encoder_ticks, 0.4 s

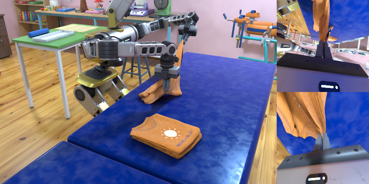R joints 107 36 -105 102 -78 82 -36, 441 -136 86, 0 0 -100, 99 15 0, 4. L joints 112 90 -97 109 145 -80 -64, 350 277 221, 5 -81 -58, 100 7 0, 4. Torso joints 230. Base. Camera 924 -1173 615, -48 77 -43, 85 52 -1
3261,2460,852,3206,1160,2983,1642,4,3326,3072,945,3285,3694,1133,1316,4,230,0,0,2048

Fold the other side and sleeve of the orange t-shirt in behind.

3254,2461,847,3205,1151,2977,1641,5,3314,3026,942,3251,3643,1118,1328,5,230,0,0,2048
